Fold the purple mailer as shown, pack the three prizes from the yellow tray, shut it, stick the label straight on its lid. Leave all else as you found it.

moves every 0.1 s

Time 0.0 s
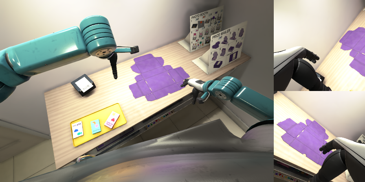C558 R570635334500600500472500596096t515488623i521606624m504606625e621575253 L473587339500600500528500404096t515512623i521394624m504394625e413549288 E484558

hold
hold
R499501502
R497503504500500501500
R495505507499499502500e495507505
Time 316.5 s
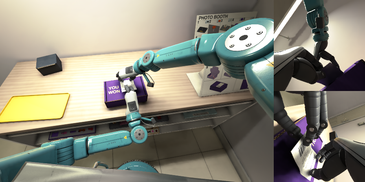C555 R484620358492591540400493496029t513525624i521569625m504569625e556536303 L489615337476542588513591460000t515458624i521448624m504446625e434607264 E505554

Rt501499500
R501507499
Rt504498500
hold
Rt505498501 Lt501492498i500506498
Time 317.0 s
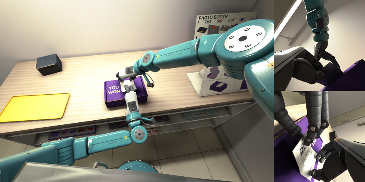C555 R484620358492591541400493496029t512525624i521569625m504569625e556536303 L489615337476542588514591460000t515458624i521448624m504446625e434607264 E505554

Lt500497499i500502499m500501499
Rt506498501i501500501 Lt500501500i500499500m500499500
Lt500501500i500499500m500498500
Rt507497501 Lt500502500i500498500m500498500
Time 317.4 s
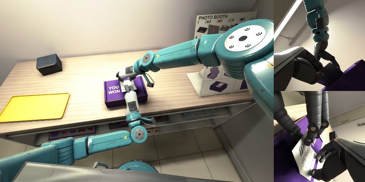C555 R484620358491591541400493496029t513525624i521569626m504569625e556536303 L489615337476542588514591460000t515459624i521446625m504445625e434607264 E505554

R501507499 Lt500503500i500497500m500497500
Rt507498500 Lt500507500i500494500m500494500
Lt500509500m500494500
L500500501t500509500i500495501
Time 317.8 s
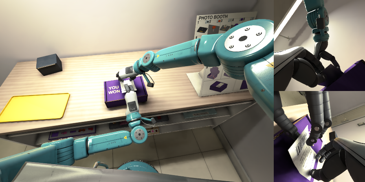C555 R484620358491591541400492496030t514524624i521569626m504569625e556536303 L489615337476542588513591460012t515467624i521441624m504439625e434607264 E505554

Rt507498501i500501500 Lt501507500
Lt501505501
Rt507498501 L500499500i500499500
L501499499
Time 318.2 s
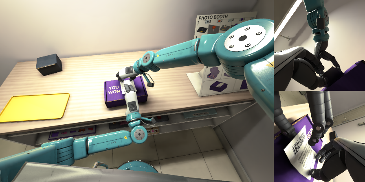C555 R484619358492591541400493496030t515525624i521569626m504569625e556536303 L489615337476542588513591460020t515473624i521438625m504438625e434607264 E505554

L501499495499500500500t501499500e498500501
L501499489t501498500
Rt507497501 L500498481498500499500t500496499
L498498476497500499500t499496499
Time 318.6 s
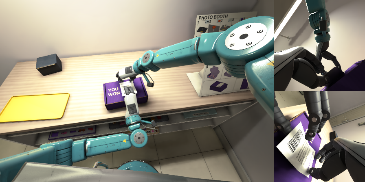C555 R484619358492591540400493496029t518526624i521569626m504569625e556535303 L489615332476544587514590459020t518473625i521438625m504438625e433607263 E505554

L492496480497501498500t497495499
Rt502496502 L483495488497502497500t498496499
L471495494496504496500
Rt501495501 L462493495496506495500t499498500e451490495
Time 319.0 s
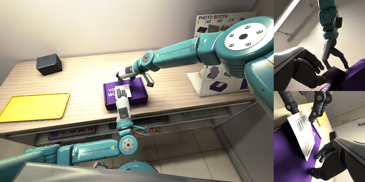C555 R484619358492591540400493496029t517526625i521569626m504569625e556535304 L480612326483549585516587453015t515468624i521438625m504438625e423607259 E505554

L458491495496506496500e446484495
L458489495496506497500e447479495
Rt501495501 L458487497497506499500e447474495
L456485500497506499500t501500500e447468495
